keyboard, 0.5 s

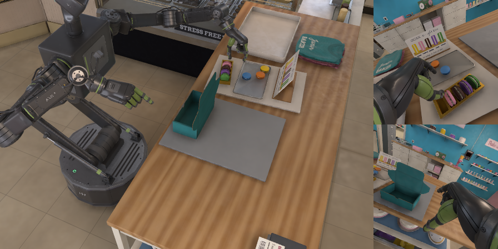R -167 885 896, 44 88 19, 86 -35 -36, 72, tips 15 -12 123, 15 106 124, 6 43 74, -10 40 66, -21 39 60. L 249 1029 1343, -2 93 -36, -92 12 37, 34, tips 14 -13 125, 15 -81 125, 6 -43 74, -10 -41 65, -22 -39 59. Base. Camera 1114, 1 75 67, 100 -1 0

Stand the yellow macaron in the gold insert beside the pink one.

R> x1 L> d58 f9 s6 i23 e9 l14
